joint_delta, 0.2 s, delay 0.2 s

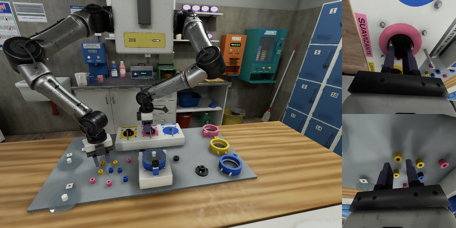R joints 65 35 -117 88 64 -50 48, 443 -212 51, 0 0 -100, -34 94 0, 31. L joints 66 6 -127 105 53 -63 26, 275 -16 86, 0 0 -100, 100 0 0, 21. Torso joints 574. Base. Camera 1000 -37 504, -89 18 -42, 19 98 2

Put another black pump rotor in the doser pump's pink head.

L496499499495498503498515 B500500500
